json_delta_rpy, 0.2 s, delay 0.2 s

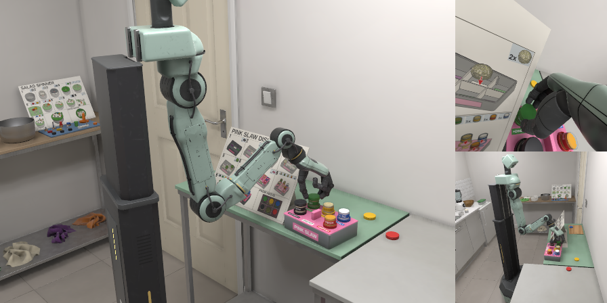R 553 -12 112, 0 0 -100, 96 -29 0, 36, tips 20 27 148, 31 82 150, 8 83 149, -14 50 71. Base. Camera -447 -1449 891, 39 86 -33, 90 -43 -4

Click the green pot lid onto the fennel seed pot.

{"arm": {"position": {"x": 0.0, "y": 0.2, "z": -6.3}, "grip": 0.18}}
